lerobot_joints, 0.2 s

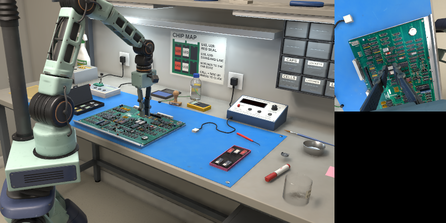R joints -44 19 -10 109 5 51 85, 395 260 73, 1 1 -100, -81 -59 -2, 19. Torso joints 339. Base. Camera 84 -1146 617, 26 90 -35, 96 -28 1
{"j1.pos": -44.0, "j2.pos": 18.9, "j3.pos": -10.3, "j4.pos": 109.4, "j5.pos": 4.7, "j6.pos": 51.2, "j7.pos": 85.4, "grip.pos": 14, "t1.pos": 338.5, "forward.pos": 0.0, "left.pos": 0.0, "turn_left.pos": 0.0}

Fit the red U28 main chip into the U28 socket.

{"j1.pos": -37.7, "j2.pos": 20.3, "j3.pos": -11.7, "j4.pos": 107.1, "j5.pos": 5.5, "j6.pos": 52.4, "j7.pos": 77.5, "grip.pos": 17, "t1.pos": 338.7, "forward.pos": -0.2, "left.pos": 0.0, "turn_left.pos": 0.0}
